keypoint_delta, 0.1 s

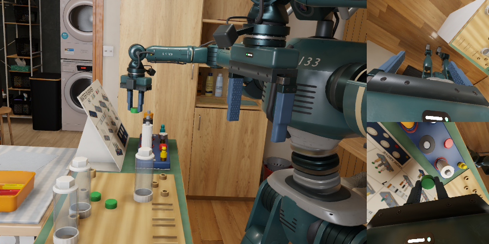R -162 310 1347, 0 100 0, 91 0 -41, 33. L 123 139 558, 0 100 0, -43 0 90, 110. Base. Camera 515, 2 25 97, 100 -7 0

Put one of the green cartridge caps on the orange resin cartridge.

R512501551506500501494500501 L500501500 B500500500
